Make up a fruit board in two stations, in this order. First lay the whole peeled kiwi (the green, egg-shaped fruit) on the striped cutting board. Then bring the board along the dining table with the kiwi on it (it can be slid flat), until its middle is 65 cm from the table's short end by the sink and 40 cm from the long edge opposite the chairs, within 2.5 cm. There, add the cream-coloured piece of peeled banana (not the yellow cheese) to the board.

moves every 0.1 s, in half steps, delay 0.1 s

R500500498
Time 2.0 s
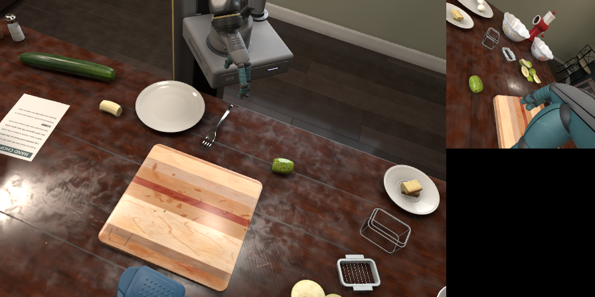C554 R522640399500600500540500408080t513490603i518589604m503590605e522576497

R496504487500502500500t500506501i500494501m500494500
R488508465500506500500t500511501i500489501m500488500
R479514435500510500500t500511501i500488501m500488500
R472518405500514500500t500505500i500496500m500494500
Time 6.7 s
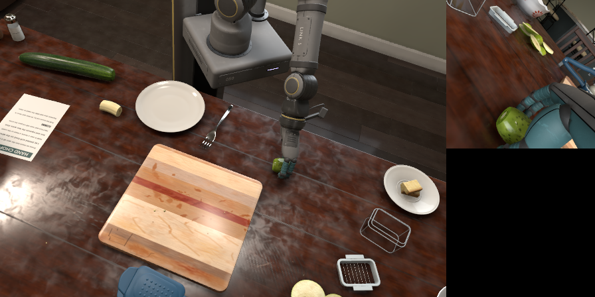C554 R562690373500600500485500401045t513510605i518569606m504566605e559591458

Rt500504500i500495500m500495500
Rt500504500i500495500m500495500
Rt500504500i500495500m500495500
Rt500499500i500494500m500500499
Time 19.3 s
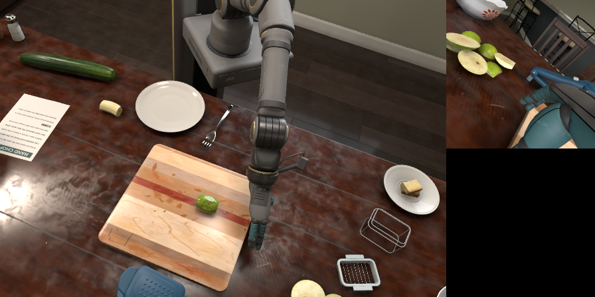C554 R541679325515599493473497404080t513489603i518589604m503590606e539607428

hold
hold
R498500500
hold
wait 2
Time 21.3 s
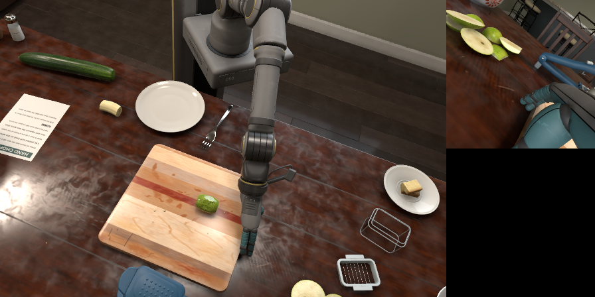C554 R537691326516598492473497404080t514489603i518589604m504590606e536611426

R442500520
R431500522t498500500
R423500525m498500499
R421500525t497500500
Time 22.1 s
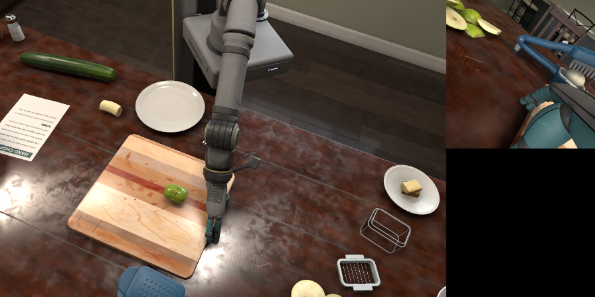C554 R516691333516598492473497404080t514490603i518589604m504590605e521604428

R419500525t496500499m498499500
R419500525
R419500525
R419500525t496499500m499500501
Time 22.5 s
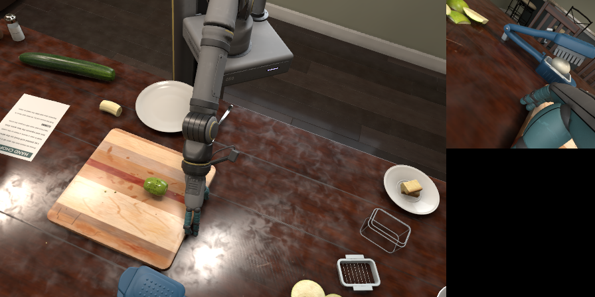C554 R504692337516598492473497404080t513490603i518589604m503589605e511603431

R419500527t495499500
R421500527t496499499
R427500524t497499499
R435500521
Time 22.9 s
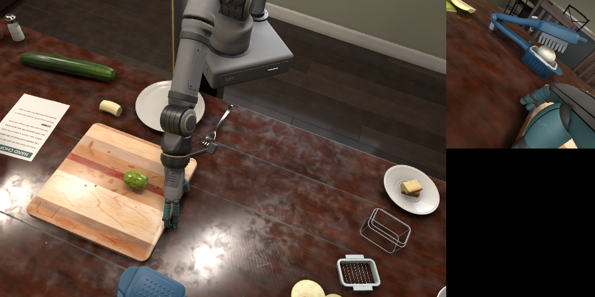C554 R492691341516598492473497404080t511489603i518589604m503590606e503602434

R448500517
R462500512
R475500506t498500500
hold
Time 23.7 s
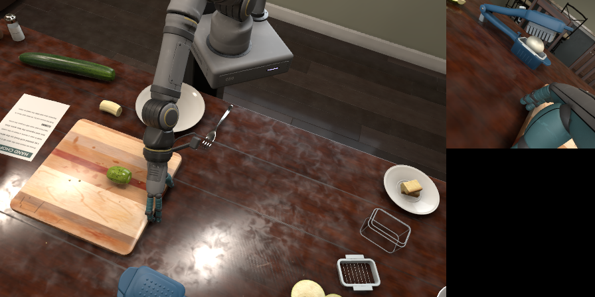C554 R485691343516598492473497404080t512490603i518589604m503590606e498603436

hold
Rt500499500
hold
Rm499499500
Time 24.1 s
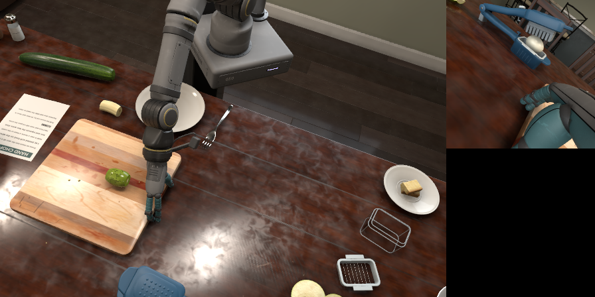C554 R485691343516598492473497404080t512490603i518589604m504589605e498603436

R500498500t500502501i500497501m500497500
R508482497t500508501i500492501m500492500
R513460496t500511501i500489501m500488500
R515430495500502502500t500512501i500488500m500488500
R510408498503502504500i500490500m500489500
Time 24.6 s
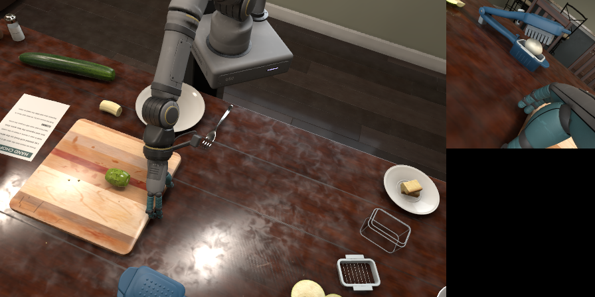C554 R486687343516598492473497404067t512499605i518578606m504578605e500600437

R497394509503502506500t500506500i500496500m500495500
R484394525503504506500t500503498i500497500m500496500
R464416555503504508500t500497500i500498500
R449448583505504507500t501500500i500495500m500497500
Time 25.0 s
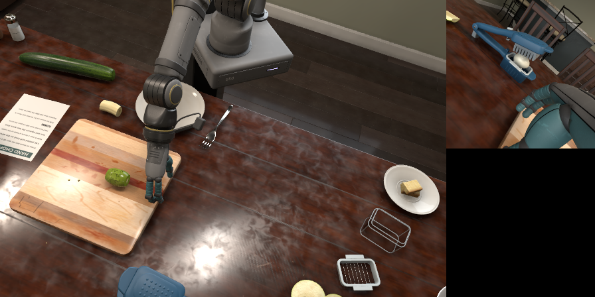C554 R485672345513599493471497404055t512505605i518573606m504573605e505594440

R434476604505504507500t500502500i500499500m500499500
R425494614505504505500t500502500
R424504618503504506500t500504500i500499500m500499500
R422508620503504506500t500500499i500501500m500501500
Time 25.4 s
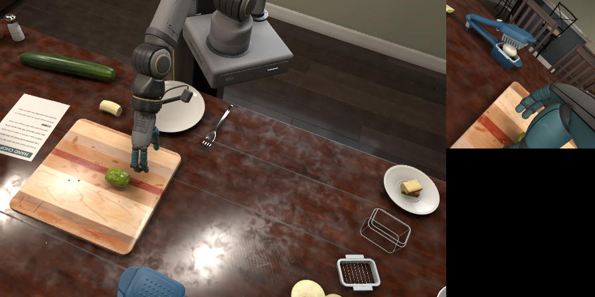C554 R474668361510599495469498405053t513505605i518571606m504571605e504586451

R422508620505504507500t500499500i500499500m500500499
R422508620505504507500t500503500i500498500m500499500
R424508618505504507500t500501500i500501500m500501500
R424508618
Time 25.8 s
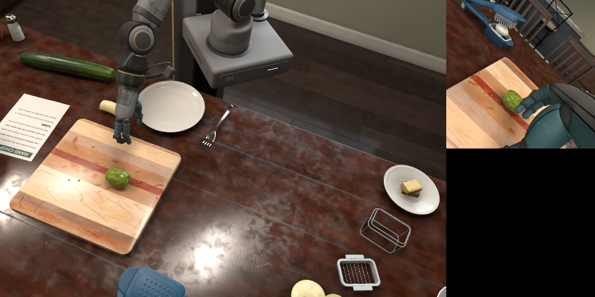C554 R460669383505600497467499406050t513507605i518569606m504571605e501581465

R424508618505504505500m500501500
R424508618505502505500
R429508611505504505500
R436506602503502506500
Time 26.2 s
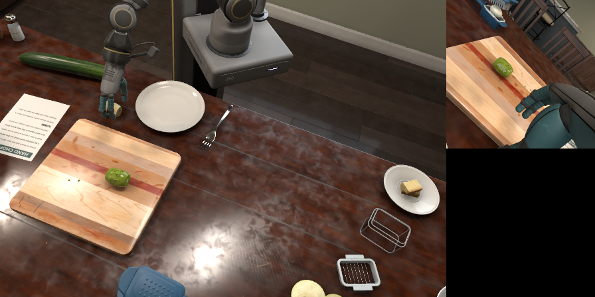C554 R450670399503600499465500406051t513507605i518571606m504572605e501580471

R449506581503502506500
R461504559
R477502534
hold
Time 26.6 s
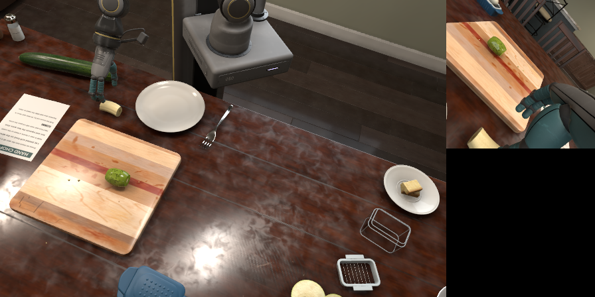C554 R441671412500600500465500406051t513507605i518571606m504572605e500580475

R497500507
hold
hold
hold
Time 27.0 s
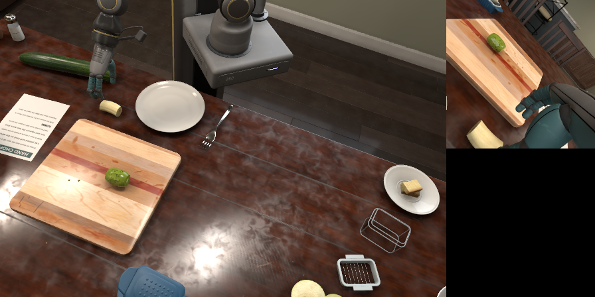C554 R440671414500600500464500407051t513507605i518571606m504572605e500580476

hold
hold
R503500495
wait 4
R502516498
R502534498
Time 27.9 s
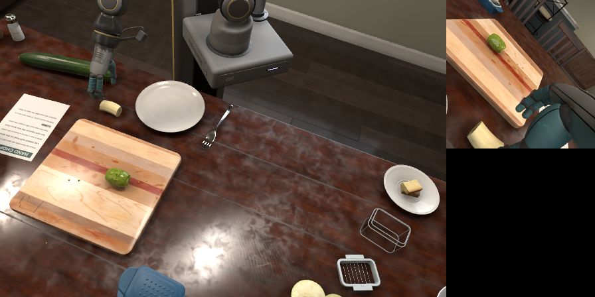C554 R441672413500600500464500407051t513507605i518571606m504572605e500580476

R504556497
R502568498
R502572498
R502570498
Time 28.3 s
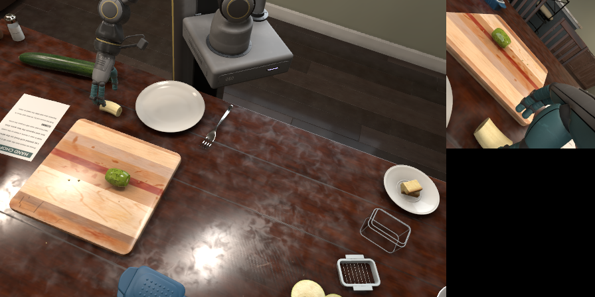C554 R441680413500600500464500407051t513507605i518571606m504572605e493583476

R502560498
R502548500
R502530500
hold
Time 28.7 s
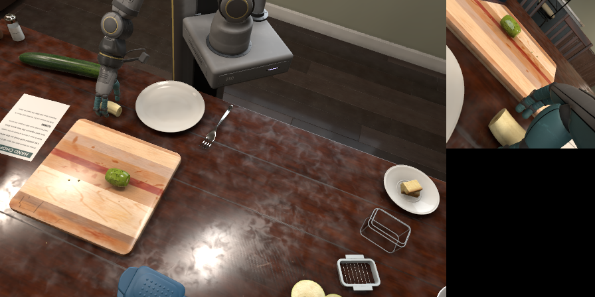C554 R441690413500600500465500407051t513507605i518571606m504572605e486587477

hold
hold
hold
Rt500504500i500496500m500495500
hold
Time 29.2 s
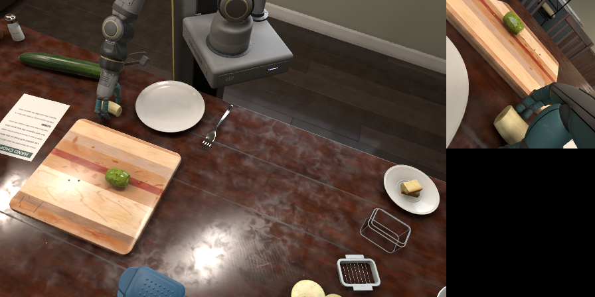C554 R441691413500600500464500407051t513508605i518571606m504571605e485587477

Rt500504500i500495500m500495500
Rt500504500i500495500m500495500
Rt500504500i500495500m500495500
Rt500504500i500494500m500495500
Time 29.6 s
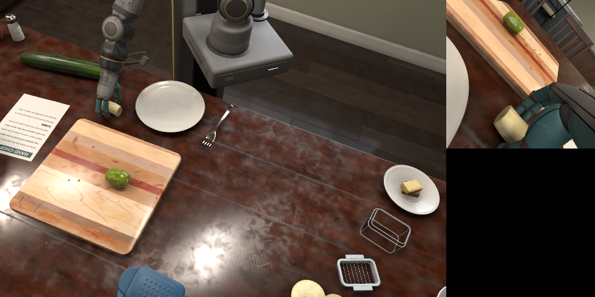C554 R441691413500600500464500407039t513512605i518564606m504564605e486587477

Rt500504500i500494500m500495500
Rt500504500i500494500m500495500
Rt500505500i500494500m500495500
Rt500501500i500499500m500495500
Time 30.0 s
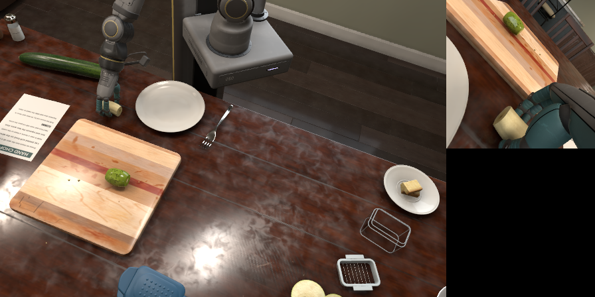C554 R441691413500600500464500407031t513515605i518559606m504559606e486587477

Rt500504499i500497499m500499499
Rt500507499i500496499
R500492498
R500476498t500507499i500495499m500498500
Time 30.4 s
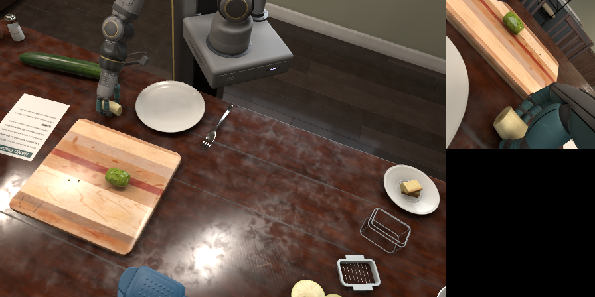C554 R441691413500600500464500407029t513516605i518558606m504559605e486587477

R500454498
R500430498
R500416486
R498412466
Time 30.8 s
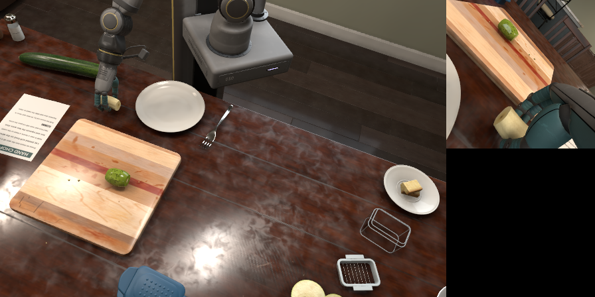C554 R441682413500600500465500407029t513517605i518557605m504558606e493583475

R496424436
R494450404
R490472378
R490488364
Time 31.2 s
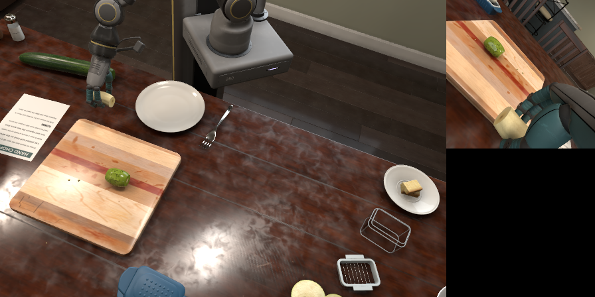C554 R440672403500600500465500407029t513517605i518557605m504558606e496582472

R491496358
R490498356
R491506362
R491514372
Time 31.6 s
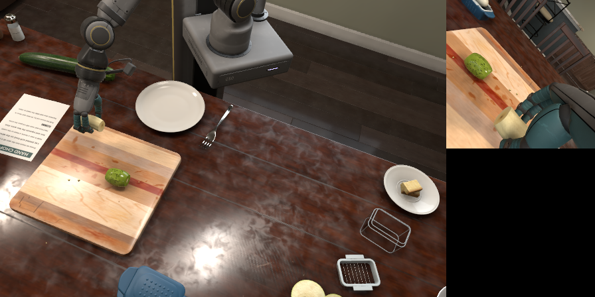C554 R438672378500600501465501406029t513517605i518557605m504558606e492590455

R494526400
R497536434
R498536466t502506499i499496499
hold
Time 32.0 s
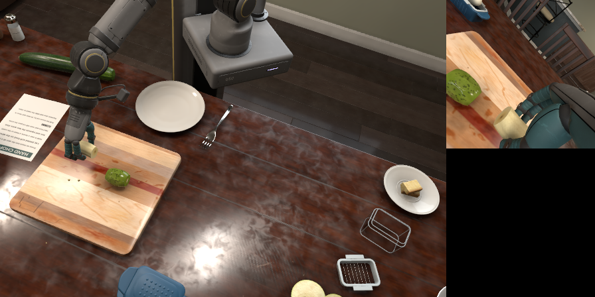C554 R437676365500600501465501407029t513517605i518557605m504558606e489599446

hold
hold
hold
hold
R500516500
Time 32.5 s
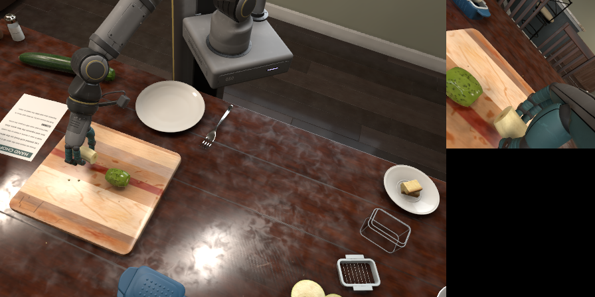C554 R437678364500600500464500407028t514517605i517558605m504558606e489599445

R500532500
R502542500t499506499m500498499
R502540500
R502532500
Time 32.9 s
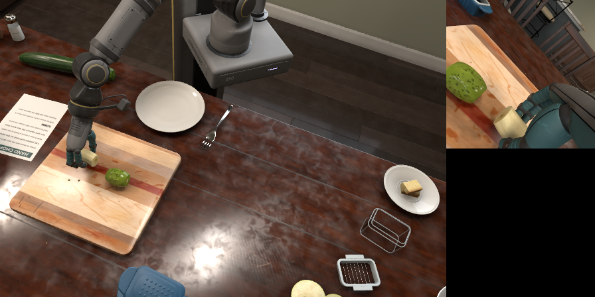C554 R437682364500600500465500406028t513517605i517558605m504558605e488601444

R500524500
R500514500
hold
hold
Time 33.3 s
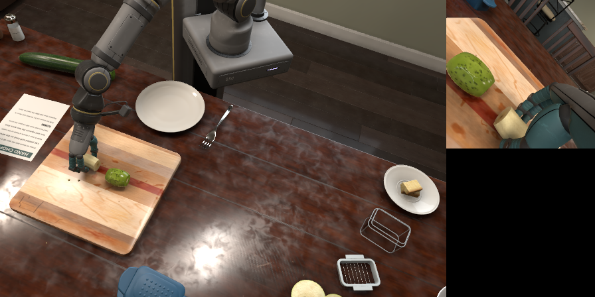C554 R437686364500600500464500407028t513517605i517557605m504558605e487603444

hold
Rt500505499i500497499
R500498500t500502500i500499500m500499500
R500496500t500499500i500501500m500501500
R500492500t500499500i500502500m500502500
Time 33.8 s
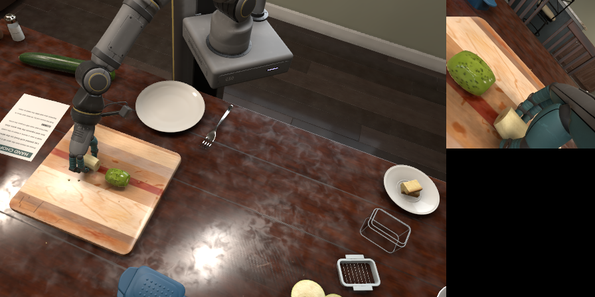C554 R437686364500600500464500407030t513516605i518558605m504558605e487603444

R500480500t500498500i500502500m500502500
R502462500t500498500i500503500m500503500
R502434500t500494500i500507500m500507500
R505410503t500490500i500512500m500512500
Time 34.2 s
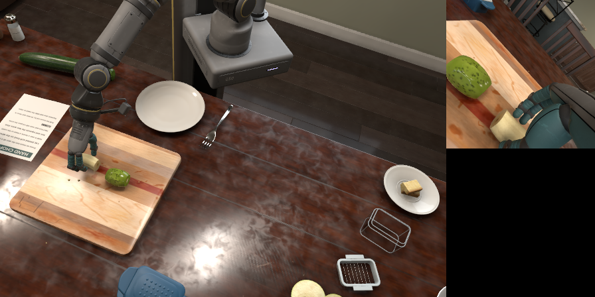C554 R437683364500600500465500406034t513514605i518561605m504561605e487602444

R510392514t500486500i500516500m500516500
R523382527t500483500i500518500m500518500
R533386543t500483499i500515500m500518500
R539398552i500510499m500513499
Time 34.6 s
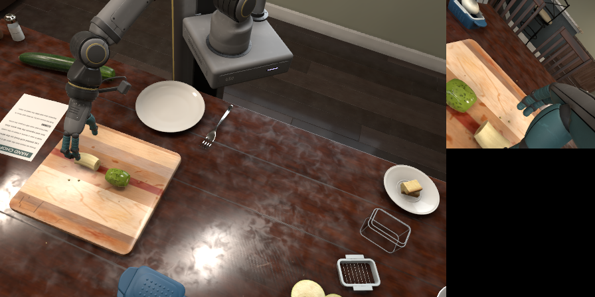C554 R440664368500600500464500407075t512495605i518582606m504582606e494592450

R537420551i500507498
R531440541m500503500
R520464525
hold
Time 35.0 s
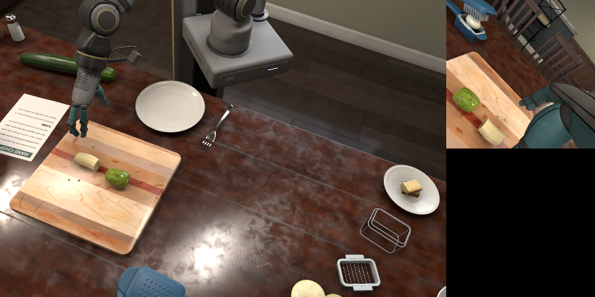C554 R445653375500600500464500407080t512489603i518585605m504590605e501584458

hold
hold
hold
hold
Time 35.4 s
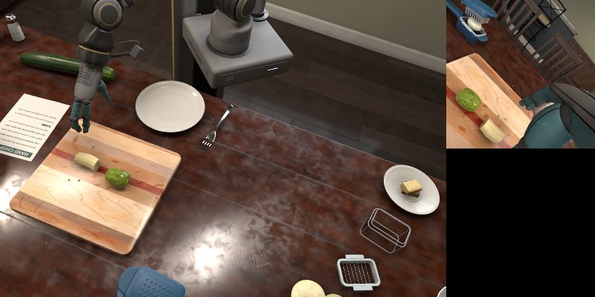C554 R445652375500600500464500407080t512489603i518586605m504590605e501584458

hold
hold
hold
hold
